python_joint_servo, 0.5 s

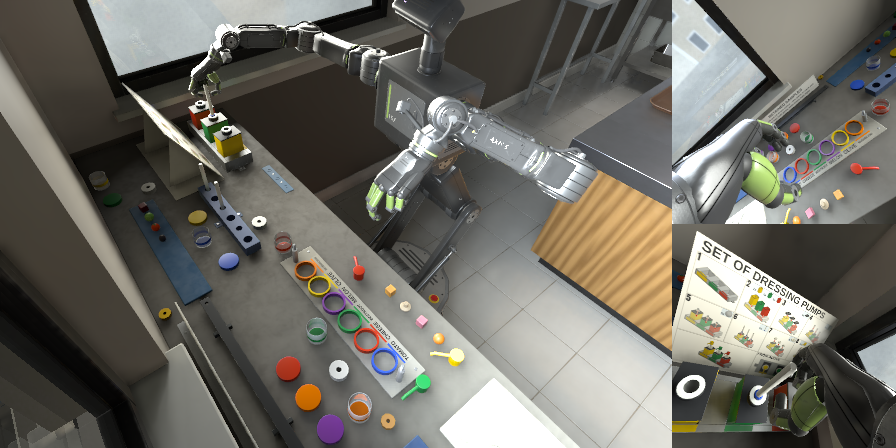R joints 95 79 -84 76 81 -63 14, 516 -579 205, 3 2 -100, 96 -28 3, 14, tips 17 27 106, 17 67 108, 6 44 74, -10 40 66, -21 39 59. L joints 140 72 -106 113 93 -86 40, 425 327 348, -1 0 -100, -100 0 1, 58, tips 15 -11 124, 24 -83 125, 7 -83 125, -10 -40 66, -22 -39 60. Torso joints 458. Base. Camera 872 785 962, -38 -57 -73, -83 55 1
right.servo_j([1.651, 1.387, -1.462, 1.321, 1.414, -1.093, 0.247])
right.gripper.move(0.014)
right.move_thumb(0.017, 0.027, 0.106)
right.move_index(0.017, 0.067, 0.108)
right.move_middle(0.006, 0.044, 0.074)
right.move_ring(-0.010, 0.040, 0.066)
right.move_little(-0.021, 0.039, 0.059)
left.servo_j([2.444, 1.261, -1.847, 1.972, 1.615, -1.498, 0.697])
left.gripper.move(0.058)
left.move_thumb(0.015, -0.011, 0.124)
left.move_index(0.024, -0.083, 0.125)
left.move_middle(0.007, -0.083, 0.125)
left.move_ring(-0.010, -0.040, 0.066)
left.move_little(-0.022, -0.039, 0.060)
torso.move(0.458)
base.move(0.000, 0.000, 0.000)

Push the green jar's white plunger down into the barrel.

right.servo_j([1.860, 1.289, -1.450, 1.275, 1.361, -1.347, 0.251])
right.move_thumb(0.017, 0.026, 0.106)
right.move_little(-0.022, 0.039, 0.059)
left.servo_j([2.445, 1.259, -1.846, 1.970, 1.617, -1.500, 0.696])
left.move_middle(0.007, -0.082, 0.125)
left.move_little(-0.021, -0.039, 0.060)
torso.move(0.457)
